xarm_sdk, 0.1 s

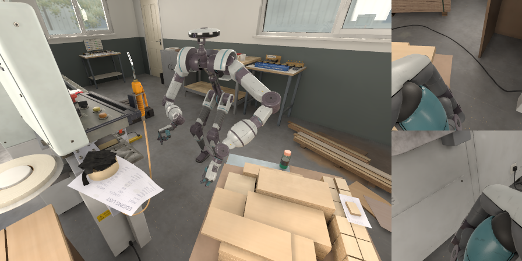R 615 -100 592, 61 29 -74, 41 -91 -2, 0, tips 30 54 100, 26 59 153, 8 55 93. L 754 400 559, 13 -47 -87, -83 -53 16, 0, tips 29 -54 100, 26 -60 154, 9 -55 93. Base. Camera 1431 858 1461, -69 -51 -52, -58 81 -3
right.set_servo_cartesian([615.3, -99.8, 591.7, -178.3, -42.2, 22.9])
right.set_gripper_position(0)
right.move_thumb(29.9, 53.7, 100.1)
right.move_index(26.0, 59.2, 153.4)
right.move_middle(8.3, 54.7, 93.4)
left.set_servo_cartesian([754.0, 400.2, 559.3, 169.7, -27.6, -52.7])
left.set_gripper_position(0)
left.move_thumb(29.2, -54.2, 99.9)
left.move_index(25.7, -60.0, 153.7)
left.move_middle(8.9, -54.6, 93.4)
base.move(0.0, 0.0, 0.0)

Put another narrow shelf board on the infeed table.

right.set_servo_cartesian([600.6, -96.3, 554.4, -178.2, -42.1, 22.3])
right.move_thumb(30.0, 54.5, 99.8)
right.move_index(25.9, 59.4, 153.5)
right.move_middle(8.2, 54.7, 93.3)
left.set_servo_cartesian([752.7, 406.1, 547.8, 170.1, -27.5, -53.0])
left.move_thumb(29.3, -54.9, 99.7)
left.move_index(25.4, -59.7, 153.5)
left.move_middle(8.9, -53.9, 94.2)
base.move(0.1, 0.0, 0.0)
